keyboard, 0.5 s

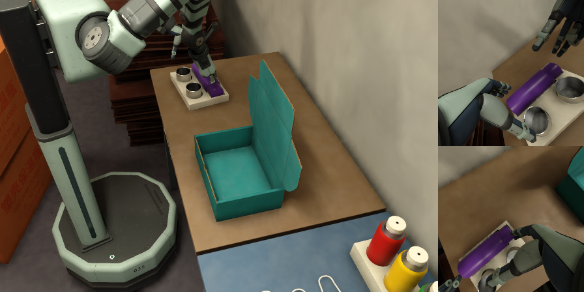R -37 789 1184, -12 60 79, 47 74 -48, 81, tips 13 -11 103, 20 89 104, 5 90 106, -8 34 56. L -115 808 1293, 6 98 -21, -93 -1 -35, 81, tips 12 11 103, 18 -89 104, 3 -90 106, -10 -90 102. Base. Camera 1673, 1 71 71, 100 -1 0

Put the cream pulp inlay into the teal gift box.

L> d8 r6 w8 k17 q24 j4
